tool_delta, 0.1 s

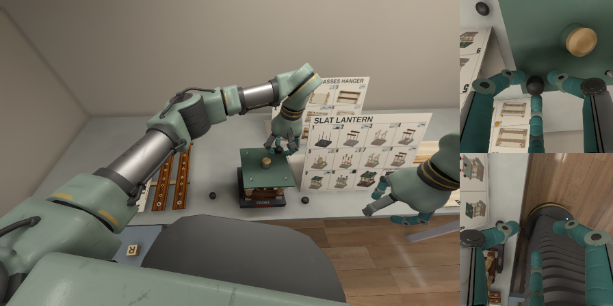R 386 427 164, 0 100 -1, -26 -1 -96, 53, tips 0 -35 147, 30 17 147, -30 17 147. L 169 447 385, 0 100 0, -91 0 -42, 35, tips 0 26 146, 22 -13 147, -22 -13 147. Base. Head 8 50. Camera 1426, 0 77 63, 100 0 0

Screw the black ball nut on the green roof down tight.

R500500500500500500501t500500500i500500500m500500500 L500500500500500500498t500496500i498501500m503502500 B500500500
